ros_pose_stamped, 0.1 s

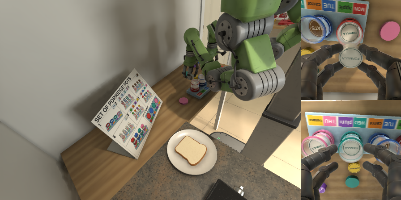R 324 -137 119, 0 0 -100, 0 100 0, 43, tips 18 -30 146, 18 30 146, -18 30 146, -18 -32 146. L 368 24 129, 0 0 -100, 0 100 0, 25, tips 18 20 146, 18 -21 146, -18 -21 146, -18 20 146. Base. Camera -73 696 673, 61 -43 -67, -69 -71 -17
right_pose: {position: {x: 0.3244, y: -0.1368, z: 0.1192}, orientation: {x: 0.001, y: -1.000, z: -0.001, w: 0.001}}
right_gripper: {position: 0.0434}
right_thumb: {thumb_x: 0.0182, thumb_y: -0.0298, thumb_z: 0.1462}
right_index: {index_x: 0.0184, index_y: 0.0296, index_z: 0.1460}
right_middle: {middle_x: -0.0184, middle_y: 0.0297, middle_z: 0.1462}
right_ring: {ring_x: -0.0184, ring_y: -0.0324, ring_z: 0.1464}
left_pose: {position: {x: 0.3683, y: 0.0238, z: 0.1295}, orientation: {x: 0.000, y: -1.000, z: 0.000, w: 0.001}}
left_gripper: {position: 0.0253}
left_thumb: {thumb_x: 0.0185, thumb_y: 0.0203, thumb_z: 0.1462}
left_index: {index_x: 0.0184, index_y: -0.0210, index_z: 0.1460}
left_middle: {middle_x: -0.0184, middle_y: -0.0206, middle_z: 0.1461}
left_ring: {ring_x: -0.0184, ring_y: 0.0203, ring_z: 0.1462}
base: {forward: 0.0000, left: 0.0000, turn_left: 0.000}

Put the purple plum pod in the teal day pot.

right_pose: {position: {x: 0.3452, y: -0.1501, z: 0.1322}, orientation: {x: 0.001, y: -1.000, z: -0.001, w: 0.001}}
right_gripper: {position: 0.0436}
right_thumb: {thumb_x: 0.0181, thumb_y: -0.0299, thumb_z: 0.1462}
right_index: {index_x: 0.0184, index_y: 0.0296, index_z: 0.1459}
right_middle: {middle_x: -0.0184, middle_y: 0.0294, middle_z: 0.1462}
right_ring: {ring_x: -0.0184, ring_y: -0.0298, ring_z: 0.1464}
left_pose: {position: {x: 0.3622, y: 0.0131, z: 0.1298}, orientation: {x: 0.000, y: -1.000, z: 0.001, w: 0.001}}
left_gripper: {position: 0.0102}
left_thumb: {thumb_x: 0.0182, thumb_y: 0.0126, thumb_z: 0.1438}
left_index: {index_x: 0.0184, index_y: -0.0120, index_z: 0.1430}
left_middle: {middle_x: -0.0184, middle_y: -0.0102, middle_z: 0.1427}
left_ring: {ring_x: -0.0184, ring_y: 0.0106, ring_z: 0.1431}
base: {forward: -0.0001, left: -0.0001, turn_left: 0.000}
